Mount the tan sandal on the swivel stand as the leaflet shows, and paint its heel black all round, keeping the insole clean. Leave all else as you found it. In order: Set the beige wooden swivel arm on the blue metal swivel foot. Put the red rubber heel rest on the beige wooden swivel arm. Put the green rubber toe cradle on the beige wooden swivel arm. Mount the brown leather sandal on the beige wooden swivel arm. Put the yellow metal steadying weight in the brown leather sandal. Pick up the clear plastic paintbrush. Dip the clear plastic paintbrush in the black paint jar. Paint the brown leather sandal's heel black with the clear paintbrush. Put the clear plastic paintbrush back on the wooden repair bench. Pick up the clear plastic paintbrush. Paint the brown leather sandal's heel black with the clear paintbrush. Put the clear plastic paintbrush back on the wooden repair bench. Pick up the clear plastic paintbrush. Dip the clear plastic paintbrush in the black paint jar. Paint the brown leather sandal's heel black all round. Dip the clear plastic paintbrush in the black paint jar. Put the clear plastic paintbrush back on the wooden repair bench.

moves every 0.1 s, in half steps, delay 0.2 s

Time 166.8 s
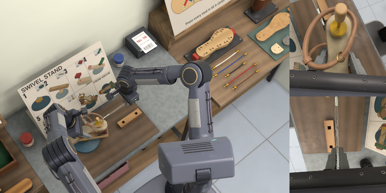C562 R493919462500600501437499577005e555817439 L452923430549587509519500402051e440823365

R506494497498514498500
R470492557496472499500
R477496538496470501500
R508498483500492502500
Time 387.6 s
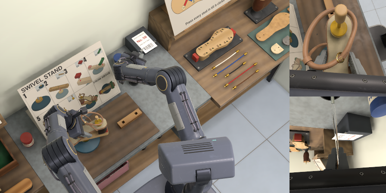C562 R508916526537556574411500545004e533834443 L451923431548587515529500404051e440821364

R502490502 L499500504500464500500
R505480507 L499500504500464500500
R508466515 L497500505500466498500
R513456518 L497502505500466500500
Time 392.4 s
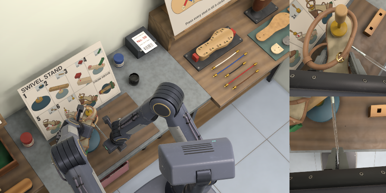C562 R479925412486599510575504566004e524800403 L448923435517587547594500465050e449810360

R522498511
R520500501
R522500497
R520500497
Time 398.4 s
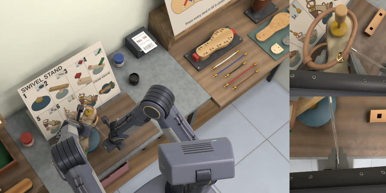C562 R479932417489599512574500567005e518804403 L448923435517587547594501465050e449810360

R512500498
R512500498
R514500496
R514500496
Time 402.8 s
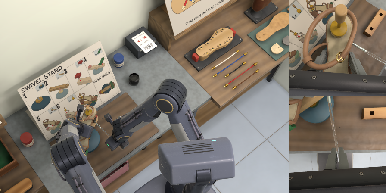C562 R482925415489599512574500567005e528799406 L448923435517586547594501465050e449810360

R454506519
R484504529
R511500523
R522498513
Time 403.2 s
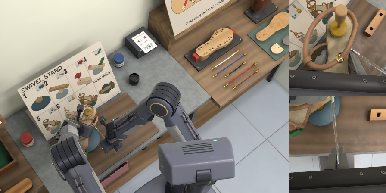C562 R475926414490599513576499565004e523801405 L448923435517587547594500465050e449810360

R521500505500504502500
R522502499
R522502497
R518502497
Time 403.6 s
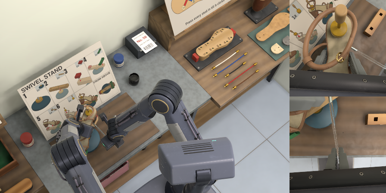C562 R477926417488599512574500567005e525801407 L448923435517587547594501465050e449810360

R514502498
R514502498
R514502498
R512500498
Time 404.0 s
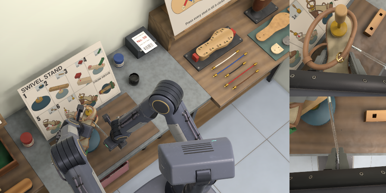C562 R480927416488598513574500567005e525801406 L448923435517586547594501465050e449810360

R514500498
R514500496
R509500491
R500500476
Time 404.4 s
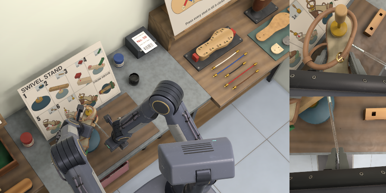C562 R482927416488599512574500567005e525800406 L448923435517586547594501465050e449810360

R484502474
R459508496
R452510519
R482506529
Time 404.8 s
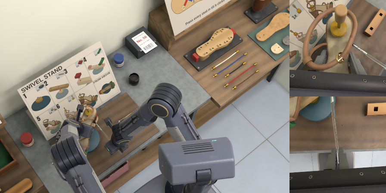C562 R481927412489598513576500566004e523800403 L448923435517586547594501465050e449810360

R512500525
R522498513
R521500505
R522502497
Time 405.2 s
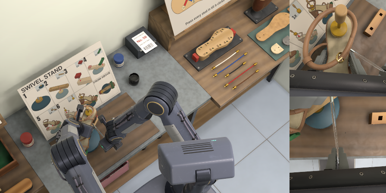C562 R476929416488599512574500567004e522803407 L448923435517587547594501465050e449810360

R519502495
R518502497
R516502500
R514502498
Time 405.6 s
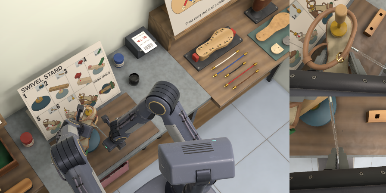C562 R479929416488598512574501567005e522802406 L448923435517587547594501465050e449810360

R512500496
R512500496
R512500498
R512502500
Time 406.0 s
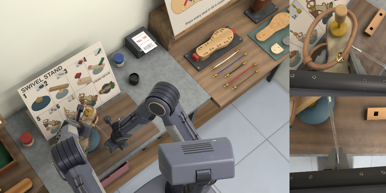C562 R481930416488598513574501567005e522802405 L448923435517586547594501465050e449810360

R509500493
R500500476
R484502472
R459508494e477520508
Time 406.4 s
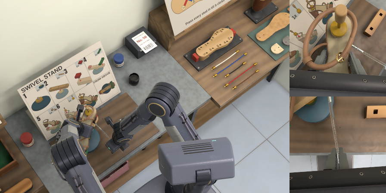C562 R482930415488598513574500567004e522801404 L448923435517587547594501465050e449810360

R454510519e484528531
R482506531
R512500525
R520498511
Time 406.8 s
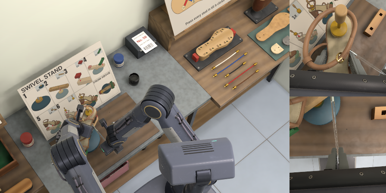C562 R476932414489599513576500566004e518804405 L448923435517587547594500465050e449810360

R521500505
R522502499
R522502497
R518502495
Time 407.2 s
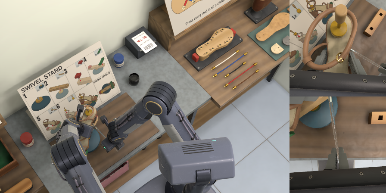C562 R478932417488599512574501567004e520804407 L448923435517587547594501465050e449810360

R514502496
R512500498
R514500498
R512500498
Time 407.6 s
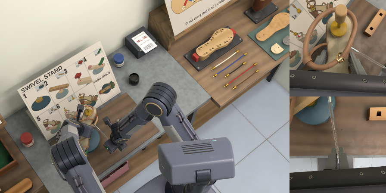C562 R480933416488598513574501567005e520804406 L448923435517587547594501465050e449810360

R514502498
R514502498
R509500491
R498500476
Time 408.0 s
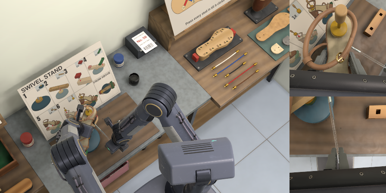C562 R481933415488598513574501567005e520803405 L448923435517587547594501465050e449810360

R499496466498504502500
R515484467492500511500
R533476475483496519500
R541480480475494524500
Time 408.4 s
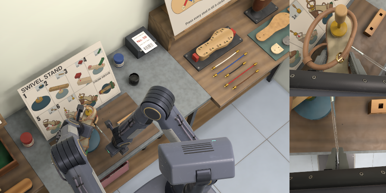C562 R482933411488599512575501566004e518803401 L448923435517586547594501465050e449810360

R539486480474492528500
R539488478474492530500
R532488481478494526500
R520492487486496516500
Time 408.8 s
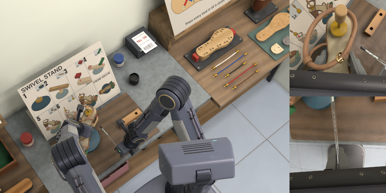C562 R489929407471596497571523567004e533800412 L448923435517587547594501465050e449810360

R509496493493498509500
hold
hold
R506498497505500493500
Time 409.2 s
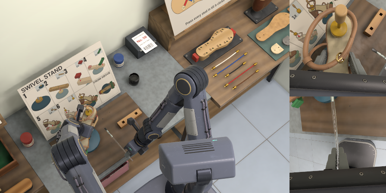C562 R494927404459590485564540565004e547803423 L448923435517587547594501465050e449810360

R514496498510502486500
R520490497517504479500
R526486498522506474500
R528482498528510470500
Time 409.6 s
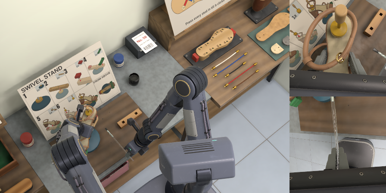C562 R495927404463592488566535566004e545800420 L448923435517587547594501465050e449810360

R527480502530512471500
R513470508527520480500
R498462516525528492500
R483456525523534503500
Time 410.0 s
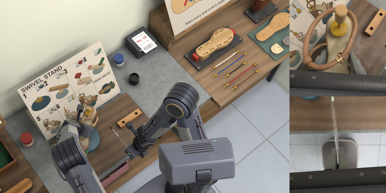C562 R500924404479598504574513566004e535792396 L448923435517587547594501465050e449810360

R473452532521536507500e506488434
R469452535520536509500e504492449
R471456535520534509500e501496453
R478466528515526508500
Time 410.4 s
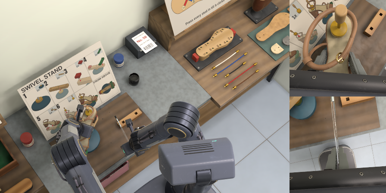C562 R498915409487596527588499547004e535788380 L448923435517587547594501465050e449810360

R485476518511516506500
R493488509507508503500
hold
hold
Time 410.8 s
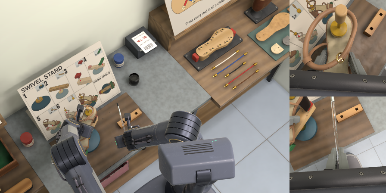C562 R493908415488591539596500529004e536788372 L448923435517587547594501465050e449810360

hold
hold
R509504507495490497500
R518508515493480493500
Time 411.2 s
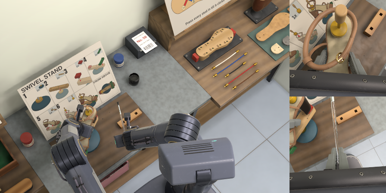C562 R492907416489591540596500528004e535788371 L448923435517587547594501465050e449810360

R531516532488464490500
R539522543483450484500
R540522553481446483500
R535520557483448482500
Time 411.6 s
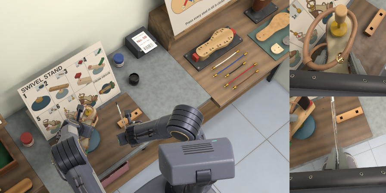C562 R496909419488593534591497541004e538787381 L448923435517587547594501465050e449810360

R530520564483448482500
R527520571483446482500
R522520578483448482500
R516520582483446482500
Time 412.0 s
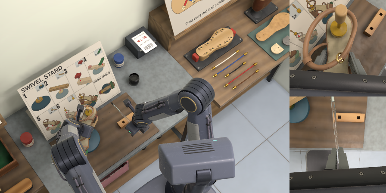C562 R503914432490598517568494573004e549791405 L448923435517587547594501465050e449810360

R518514592489448479500
R528502605498448474500
R535488614505448467500
R537478612511452466500
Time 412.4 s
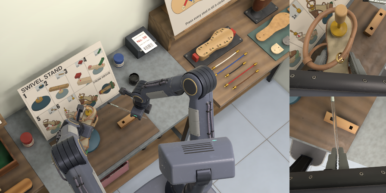C562 R507918450500600503535497594004e552801422 L448923435517587547594501465050e449810360

R536472616517454465500
R532468617519452463500
R521468614519452463500
R514468609519454465500
